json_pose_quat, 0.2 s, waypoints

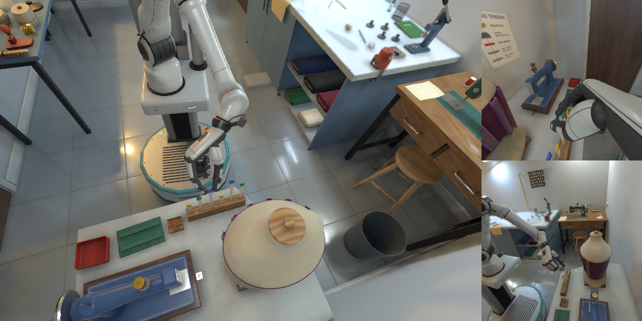R 618 144 200, 64 10 -77, 16 -99 0, 0, tips 30 53 177, 31 87 178, 9 62 106, -14 57 95, -30 54 89. Camera 949 143 881, -52 15 -84, 17 98 7
{"arm": {"position": [0.618, 0.144, 0.200], "rotation": [0.026, -0.936, -0.078, -0.342], "gripper": 0.000, "thumb": [0.030, 0.053, 0.177], "index": [0.031, 0.087, 0.178], "middle": [0.009, 0.062, 0.106], "ring": [-0.014, 0.057, 0.095], "little": [-0.030, 0.054, 0.089]}}

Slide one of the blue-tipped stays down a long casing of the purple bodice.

{"arm": {"position": [0.618, 0.145, 0.202], "thumb": [0.031, 0.060, 0.175], "index": [0.030, 0.083, 0.177]}}
